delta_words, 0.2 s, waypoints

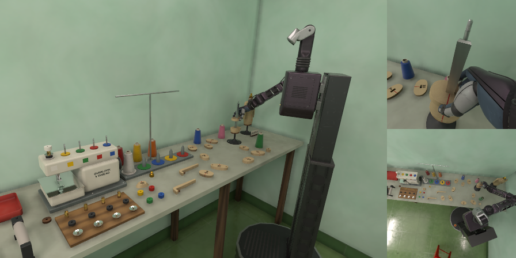R 339 441 1687, -40 87 -28, -59 -2 81, 34, tips 13 11 105, 13 78 106, 5 38 52, -9 36 47, -18 35 43. Base. Camera 625, 1 30 95, 100 -5 0

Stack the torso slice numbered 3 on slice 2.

R down 40 tipaway 0 close 15t501512498i500488501m500500500r500500500l500500500 B500500500
